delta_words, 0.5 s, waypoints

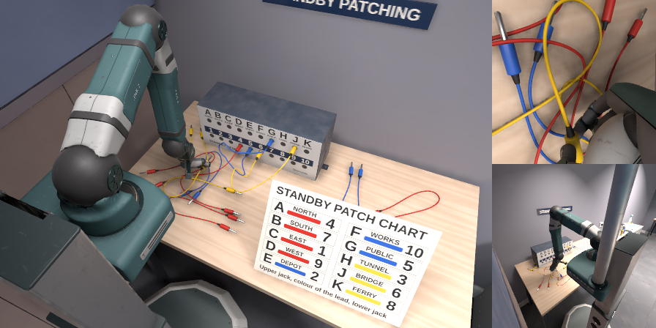R -187 906 775, 68 66 32, -73 57 37, 3, tips 20 33 107, 18 57 108, 7 45 62. Base. Camera 963, -3 76 65, 100 5 0

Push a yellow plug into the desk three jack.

R right 5 away 20 tipnear 4 ccw 2 close 3t500511494i503487492m500500500 B500500500
